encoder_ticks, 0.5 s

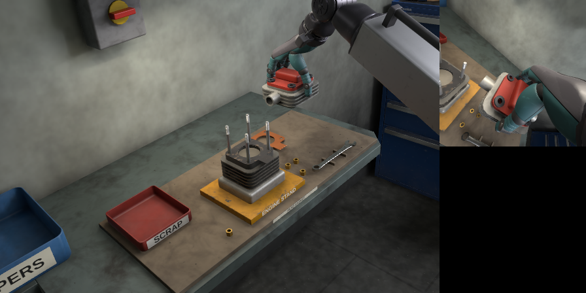R joints -2 114 234 7 -78 -11, 807 68 222, 0 0 -100, 97 25 0, 93, tips 14 -9 122, 22 103 119, 5 102 123, -12 104 120, -28 95 102. Torso joints 494. Base. Camera 30 644 658, 77 -37 -52, -49 -86 -11
2022,3344,234,2130,1164,1920,93,14,-9,122,22,103,119,5,102,123,-12,104,120,-28,95,102,494,0,0,2048

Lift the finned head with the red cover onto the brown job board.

2113,3279,242,2183,1215,1821,82,13,33,120,21,77,123,5,86,123,-12,97,122,-28,95,102,495,0,0,2048
